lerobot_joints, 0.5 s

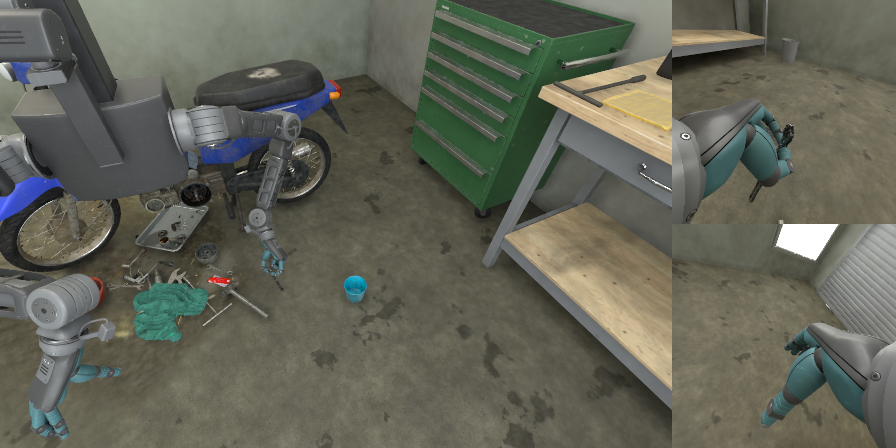R joints 91 18 -91 79 -121 97 -71, 633 -75 684, 0 10 -100, 67 -74 -7, 96, tips 15 -12 123, 21 106 124, 4 106 125, -13 107 122. L joints -60 52 -18 115 108 39 -5, 198 314 328, 46 -46 -76, -68 -74 4, 0, tips 19 -35 106, 19 -55 108, 7 -45 63, -10 -43 56. Torso joints 5. Base. Camera 984 295 1370, -66 24 -72, 34 94 0
{"right_j1.pos": 91.1, "right_j2.pos": 17.6, "right_j3.pos": -90.7, "right_j4.pos": 79.5, "right_j5.pos": -121.2, "right_j6.pos": 97.3, "right_j7.pos": -71.1, "right_grip.pos": 100, "right_thumb_x.pos": 15.0, "right_thumb_y.pos": -12.0, "right_thumb_z.pos": 123.1, "right_index_x.pos": 21.1, "right_index_y.pos": 105.7, "right_index_z.pos": 124.2, "right_middle_x.pos": 4.0, "right_middle_y.pos": 106.3, "right_middle_z.pos": 125.3, "right_ring_x.pos": -12.5, "right_ring_y.pos": 106.7, "right_ring_z.pos": 121.6, "left_j1.pos": -59.6, "left_j2.pos": 51.9, "left_j3.pos": -18.1, "left_j4.pos": 114.8, "left_j5.pos": 108.1, "left_j6.pos": 38.8, "left_j7.pos": -5.4, "left_grip.pos": 0, "left_thumb_x.pos": 19.0, "left_thumb_y.pos": -35.1, "left_thumb_z.pos": 105.9, "left_index_x.pos": 19.5, "left_index_y.pos": -55.4, "left_index_z.pos": 107.6, "left_middle_x.pos": 6.7, "left_middle_y.pos": -44.8, "left_middle_z.pos": 62.5, "left_ring_x.pos": -10.0, "left_ring_y.pos": -42.8, "left_ring_z.pos": 55.9, "t1.pos": 5.2, "forward.pos": 0.0, "left.pos": 0.0, "turn_left.pos": 0.0}

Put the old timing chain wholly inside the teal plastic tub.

{"right_j1.pos": 91.1, "right_j2.pos": 17.2, "right_j3.pos": -90.7, "right_j4.pos": 79.2, "right_j5.pos": -121.2, "right_j6.pos": 97.3, "right_j7.pos": -71.0, "right_grip.pos": 100, "right_thumb_x.pos": 14.9, "right_thumb_y.pos": -12.0, "right_thumb_z.pos": 123.1, "right_index_x.pos": 21.1, "right_index_y.pos": 105.6, "right_index_z.pos": 124.3, "right_middle_x.pos": 3.9, "right_middle_y.pos": 106.3, "right_middle_z.pos": 125.3, "right_ring_x.pos": -12.6, "right_ring_y.pos": 106.7, "right_ring_z.pos": 121.6, "left_j1.pos": -59.9, "left_j2.pos": 52.3, "left_j3.pos": -17.7, "left_j4.pos": 114.9, "left_j5.pos": 108.2, "left_j6.pos": 38.8, "left_j7.pos": -5.0, "left_grip.pos": 0, "left_thumb_x.pos": 19.9, "left_thumb_y.pos": -40.4, "left_thumb_z.pos": 103.7, "left_index_x.pos": 20.2, "left_index_y.pos": -49.7, "left_index_z.pos": 104.1, "left_middle_x.pos": 6.7, "left_middle_y.pos": -44.9, "left_middle_z.pos": 62.5, "left_ring_x.pos": -9.9, "left_ring_y.pos": -42.4, "left_ring_z.pos": 56.1, "t1.pos": 5.2, "forward.pos": -9.3, "left.pos": 110.1, "turn_left.pos": -3.4}
